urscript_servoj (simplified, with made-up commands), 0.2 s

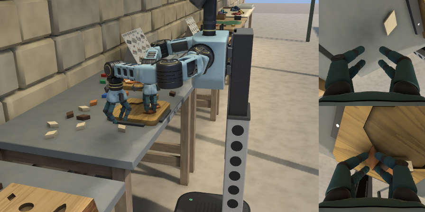R joints 80 1 -93 99 -101 88 -18, 325 94 53, 0 0 -100, 45 -89 0, 12, tips 18 -14 130, 19 14 130, -19 14 130, -19 -13 130. L joints 109 81 -114 118 -90 85 -94, 402 350 99, 0 0 -100, -65 -76 0, 31, tips 18 24 131, 19 -23 131, -19 -24 131, -19 24 131. Torso joints 711. Base. Camera -93 1655 672, 22 -91 -35, -97 -23 -1
right: servoj([1.3994, 0.0198, -1.6309, 1.7317, -1.7542, 1.5343, -0.3218])
right: rq_move(227)
right: set_thumb([0.018, -0.014, 0.130])
right: set_index([0.019, 0.014, 0.130])
right: set_middle([-0.019, 0.014, 0.130])
right: set_ring([-0.019, -0.013, 0.130])
left: servoj([1.9026, 1.4148, -1.9811, 2.0545, -1.5643, 1.4769, -1.6433])
left: rq_move(185)
left: set_thumb([0.018, 0.024, 0.131])
left: set_index([0.019, -0.023, 0.131])
left: set_middle([-0.019, -0.024, 0.131])
left: set_ring([-0.019, 0.024, 0.131])
set_torso([0.711])
set_base([0.000, 0.000, 0.0000])

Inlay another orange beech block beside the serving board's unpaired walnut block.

right: servoj([1.4136, 0.0220, -1.6127, 1.7370, -1.7354, 1.5508, -0.3225])
right: rq_move(182)
right: set_thumb([0.018, -0.024, 0.131])
right: set_index([0.019, 0.024, 0.131])
right: set_middle([-0.019, 0.024, 0.131])
right: set_ring([-0.019, -0.024, 0.131])
left: servoj([1.8632, 1.2444, -2.0044, 2.0638, -1.5623, 1.3843, -1.5390])
left: rq_move(184)
left: set_index([0.019, -0.024, 0.131])
set_base([0.000, 0.000, 0.0001])
